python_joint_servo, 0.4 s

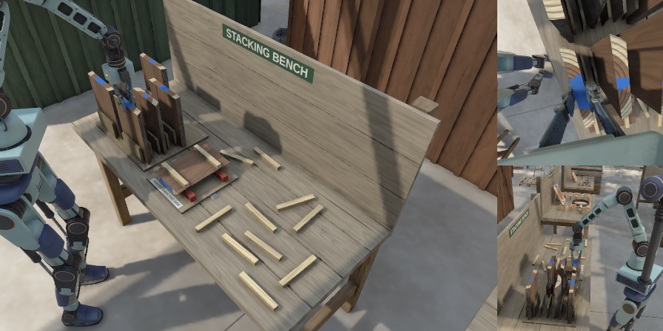R joints -36 22 -6 117 3 41 -97, 397 215 255, 1 0 -100, 83 56 1, 23. Torso joints 447. Base. Camera 687 -1112 1144, 10 72 -69, 99 -14 1
arm.servo_j([-0.620, 0.377, -0.105, 2.035, 0.058, 0.723, -1.689])
arm.gripper.move(0.023)
torso.move(0.447)
base.move(0.000, 0.000, 0.000)

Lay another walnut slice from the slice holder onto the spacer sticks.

arm.servo_j([-0.620, 0.283, -0.103, 1.993, 0.038, 0.858, -1.671])
arm.gripper.move(0.000)
